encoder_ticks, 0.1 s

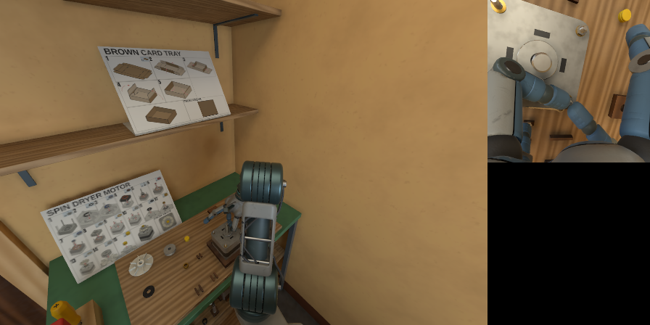R joints -6 36 14 117 -38 52 9, 549 -7 99, 8 40 -92, 98 -18 0, 4, tips 0 -11 128, 98 0 155, 0 11 128, -100 0 155. Torso joints 580. Base. Camera 23 129 728, 80 -33 -50, -38 -93 0
1983,2461,2207,3377,1620,2634,2151,4,0,-11,128,98,0,155,0,11,128,-100,0,155,580,0,0,2048

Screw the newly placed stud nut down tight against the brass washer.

2016,2381,2284,3267,1582,2749,1992,12,0,-16,128,98,0,156,0,15,128,-99,0,155,580,0,0,2048
